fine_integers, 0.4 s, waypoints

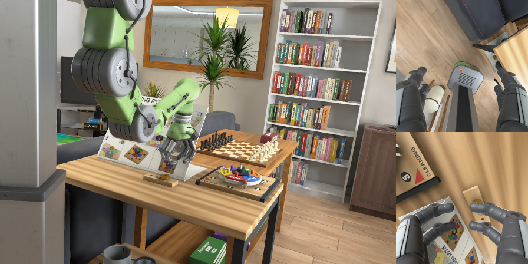R 441 -368 75, 7 4 -100, -58 81 -1, 24, tips 18 -20 131, 18 20 131, -18 20 131, -18 -20 131. L 409 222 190, 0 1 -100, 37 -93 -1, 126, tips 18 74 147, 18 -74 147, -18 -74 147, -18 74 147. Base. Camera -670 -316 422, 97 -10 -20, -9 -99 9
44083,-36824,7461,-9380,29177,233,2425,1846,-2006,13071,1842,2019,13051,-1842,1974,13084,-1842,-2030,13055,40909,22152,19038,-30791,-5919,-55,12610,1842,7400,14657,1842,-7407,14654,-1842,-7408,14654,-1842,7407,14654,0,0,0

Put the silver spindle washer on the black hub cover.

45094,-28607,4595,-14968,27501,109,2392,1846,-1996,13068,1842,1970,13057,-1842,1977,13092,-1842,-2039,13048,40910,22205,19027,-30798,-5920,-59,12610,1842,7401,14657,1842,-7408,14653,-1842,-7408,14653,-1842,7409,14653,-12,-7,-1
